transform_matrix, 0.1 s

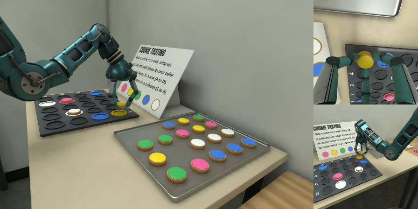R 510 57 63, -1 0 -100, -82 58 0, 40, tips 0 -28 152, 24 14 152, -25 14 152. Base. Camera 140 -502 296, 67 66 -33, 72 -70 5
matrix: -0.579 -0.816 -0.007 0.510 -0.816 0.579 -0.004 0.057 0.007 0.003 -1.000 0.063; gripper: 0.040; thumb: 0.000 -0.028 0.152; index: 0.024 0.014 0.152; middle: -0.025 0.014 0.152
base: 0.000 0.000 0.000

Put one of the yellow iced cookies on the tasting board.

matrix: -0.535 -0.845 0.002 0.517 -0.845 0.535 -0.003 0.076 0.001 -0.003 -1.000 0.045; gripper: 0.025; thumb: 0.000 -0.021 0.149; index: 0.015 0.009 0.148; middle: -0.015 0.008 0.148
